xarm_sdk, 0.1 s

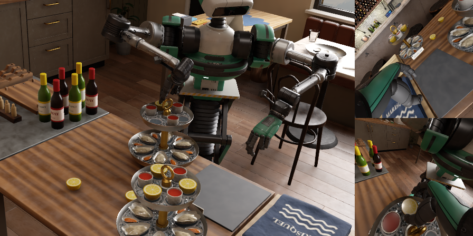R 282 -213 277, -5 -34 -94, -99 14 0, 59, tips 15 9 125, 24 84 126, 7 84 126, -10 40 66, -21 39 59. L 542 144 220, -1 1 -100, -65 76 1, 50, tips 15 -14 125, 24 -79 125, 6 -79 125, -10 -40 66, -21 -39 60. Base. Camera 1949 -236 1061, -88 5 -46, 0 100 9
right.set_servo_cartesian([281.9, -213.4, 276.9, -179.8, -20.2, -98.2])
right.set_gripper_position(525)
right.move_thumb(15.3, 9.4, 124.6)
right.move_index(23.8, 83.8, 125.6)
right.move_middle(6.5, 83.6, 125.5)
right.move_ring(-9.9, 40.0, 66.0)
right.move_little(-21.0, 39.0, 59.3)
left.set_servo_cartesian([541.8, 143.6, 219.8, 179.5, -0.2, -139.4])
left.set_gripper_position(445)
left.move_thumb(14.7, -13.9, 124.6)
left.move_index(23.7, -79.5, 125.3)
left.move_middle(6.3, -78.9, 124.9)
left.move_ring(-9.8, -40.3, 65.8)
left.move_little(-21.2, -39.1, 59.7)
base.move(0.0, 0.0, 0.0)

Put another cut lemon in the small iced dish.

right.set_servo_cartesian([282.2, -214.4, 277.6, -179.8, -20.2, -98.2])
right.set_gripper_position(564)
right.move_thumb(15.3, 6.4, 124.6)
right.move_index(23.8, 86.8, 125.6)
right.move_middle(6.6, 87.6, 125.5)
right.move_ring(-10.0, 39.9, 65.9)
right.move_little(-21.4, 38.9, 58.8)
left.set_servo_cartesian([541.7, 143.6, 219.7, 179.5, -0.2, -139.4])
left.set_gripper_position(449)
left.move_thumb(14.8, -13.5, 124.1)
left.move_index(23.6, -78.8, 125.6)
left.move_middle(6.2, -79.0, 124.8)
left.move_ring(-9.8, -39.6, 65.2)
left.move_little(-20.9, -39.1, 59.7)
base.move(0.1, 0.0, 0.0)
